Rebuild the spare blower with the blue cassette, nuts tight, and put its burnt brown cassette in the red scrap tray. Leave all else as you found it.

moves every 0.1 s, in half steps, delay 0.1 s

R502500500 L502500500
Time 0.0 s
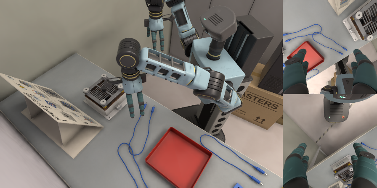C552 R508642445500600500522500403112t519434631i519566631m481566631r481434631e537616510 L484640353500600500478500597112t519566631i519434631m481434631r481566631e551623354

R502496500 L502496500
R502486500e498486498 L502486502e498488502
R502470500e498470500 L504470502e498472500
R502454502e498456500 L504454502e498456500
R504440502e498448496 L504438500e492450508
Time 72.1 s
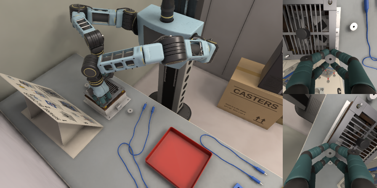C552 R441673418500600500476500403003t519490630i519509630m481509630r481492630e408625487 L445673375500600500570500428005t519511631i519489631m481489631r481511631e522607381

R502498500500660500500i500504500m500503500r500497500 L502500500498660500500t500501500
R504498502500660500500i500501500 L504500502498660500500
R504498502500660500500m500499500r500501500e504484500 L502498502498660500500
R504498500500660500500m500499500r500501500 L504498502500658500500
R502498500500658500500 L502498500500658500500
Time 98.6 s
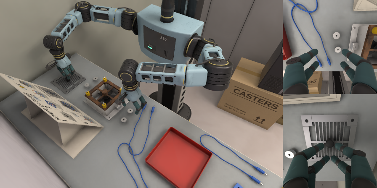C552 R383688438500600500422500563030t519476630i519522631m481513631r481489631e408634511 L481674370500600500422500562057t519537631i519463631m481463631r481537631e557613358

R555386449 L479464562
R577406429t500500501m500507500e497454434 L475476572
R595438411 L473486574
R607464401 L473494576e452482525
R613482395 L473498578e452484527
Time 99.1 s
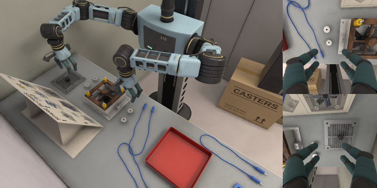C552 R394668427500600500422500563058t519463631i519537631m481536631r481464631e408626502 L476666382500600499422501562057t519537631i519463631m481463631r481537631e550609362

R615494395 L473500578e452486527
R611500399 L475502576e452490527
R605504405 L477504570
R587510421 L481508558
R569512439 L484510544
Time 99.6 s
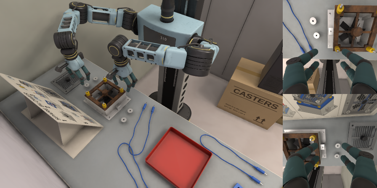C552 R416666406500600501422499563058t519463631i519537631m481537631r481463631e410621482 L470667397500600499422501562057t519537631i519463631m481463631r481537631e540606368

R544510462 L492510528
hold
hold
hold
hold
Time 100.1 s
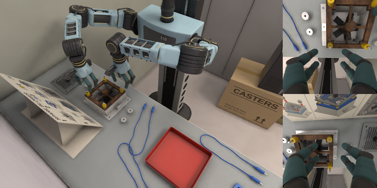C552 R425668398500600500422500563058t519463631i519537631m481537631r481463631e412621473 L468668403500600499422500562057t519537631i519463631m481463631r481537631e536606370

L502498500
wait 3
L502500500
hold
hold
R502516500t500512500i500488500m500488500r500512500 L502516500t500488500i500512500m500512500r500488500
R504534500 L502534500
R504550500t500512500i500488500m500488500r500512500 L502548500t500488500i500512500m500512500r500488500
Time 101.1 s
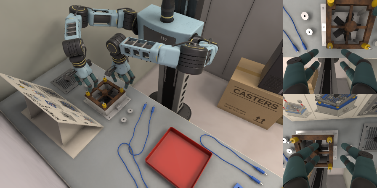C552 R425669398500600500422500563049t519468632i519533631m481533631r481467631e412621473 L468669403500600500422500562048t519532632i519467631m481467631r481533631e536606370

R502554500t500513500i500488500m500487500r500512500 L500552498500502500500t500487500i500512500m500512500r500487500
R502548502t500513500i500488500m500487500r500512500 L502548500t500487500i500512500m500512500r500487500
R502540502t500506500i500488500m500488500r500511500 L502540500t500494500r500491500
R504526502t500505500i500494500m500494500r500505500 L504526502t500495498i500507498m500507498r500492498
R504516502t500502499i500499499m500498499r500501499 L502516502t500491496i500513495m500513495r500487495
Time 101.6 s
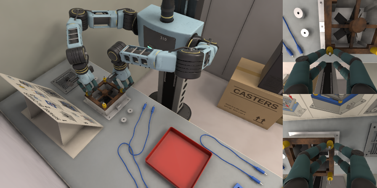C552 R425679398500600500422500563016t519484632i519516631m481515631r481484631e411625473 L468679403500600500422501563016t519516632i519483631m481484631r481516631e534610368

Rt500508497i500493497m500493497r500506497 Lt500488495i500517493m500516493r500483493
Rt500512495i500485494m500486494r500513494 L502504500t500491497i500512495m500510496r500489495
Rt500514494i500480491m500482491r500518492 Lt500491497i500514495m500506498r500494497
Rt500512495m500487493r500513494 Lt500490496i500516493m500507497r500493496
Rt500513495m500491495r500510496 Lt500489496i500518493m500509496r500492496
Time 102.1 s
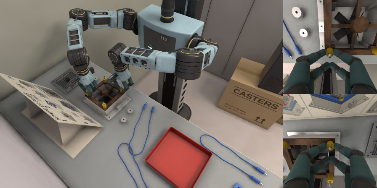C552 R425680398500600500422500563012t519487630i519515631m481505627r481493627e411626474 L467680403500600500422500563012t519514630i519485630m481493627r481506627e534611368

hold
hold
R500494500 L502494500i500517493
R500486500 L502486502
R502472500 L502474502
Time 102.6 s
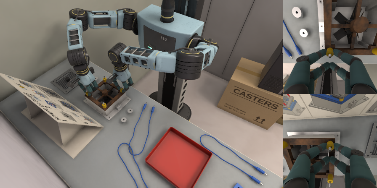C552 R425680398500600500422500563011t519487631i519515630m481505627r481494628e411626474 L467680403500600500422500563012t519513630i519486630m481494627r481506627e534611368

R502458502e506478498 L504460502
R502444502 L504446502
R502438502 L506438500
R494446506 L518446490
R484458514 L536458480e540482490
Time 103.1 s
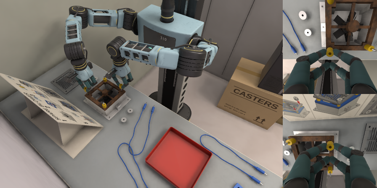C552 R425671398500600500422500563011t519488631i519515630m481505627r481494628e412622474 L468671402500600500422500563012t519514630i519486630m481494627r481506627e536608369

R466474524 L560474461
R452484533 L583482445
R440490541 L603490431
R435498547 L617496423
R436516545 L623498419e636522469
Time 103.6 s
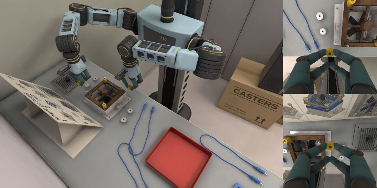C552 R416666404500600500422501563011t519488631i519515630m481505627r481494628e411621479 L482666393499600500422500563012t519513630i519486630m481494627r481506627e550606364

R442538543 L625502419
R456560532 L623514421
R468574524 L619532423
R478582516 L605560431
R486586510 L589588441
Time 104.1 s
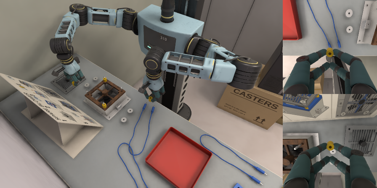C552 R406676411500600500422500563011t519488631i519515630m481505627r481494628e408626487 L506669376499600500422499563012t519513630i519486630m481494627r481506627e579613359

R492586508 L566610457e564562501
R496582506 L544620474e538550500
R498570504 L526610488e516534498
R500558504e500512498 L514592496e502530494
R500538504e500506498 L506562500e498518494
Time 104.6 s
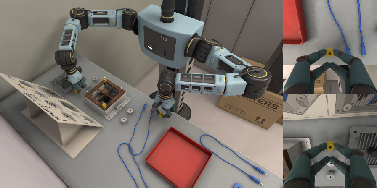C552 R404693412500600500422500563011t519488631i519515630m481505627r481494628e407632488 L517690369500600500422500563012t519513630i519486630m481494627r481506627e592625359

R502522502 L502536500
L502516502
hold
L502502502
hold
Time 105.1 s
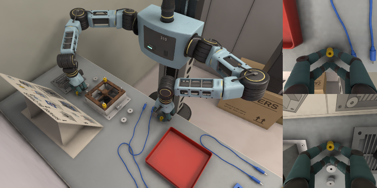C552 R404697412500600500422500563011t519488631i519515630m481505627r481494628e407633488 L517697369500600500422500563012t519513630i519486630m481494627r481506627e592628358

hold
R500498502t500506498i500490497m500495498r500505498 Lt500494498i500509497m500504498r500496498
R500496502t500501500i500501500m500501500r500501500 L502496502t500500501i500499500m500499500r500499500
R500488502t500498500i500502500m500502500r500498500 L502486502t500502500i500498500m500498500r500502500
R500480502t500496500i500504500m500504500r500496500 L502474502t500504500i500496500m500496500r500504500
R502462502t500488499i500510499m500512501r500488501 L500448500t500511499i500490500m500488501r500514501
R504444502t500476500i500523500m500526503r500474503 L496424502t500523500i500478500m500475503r500526503
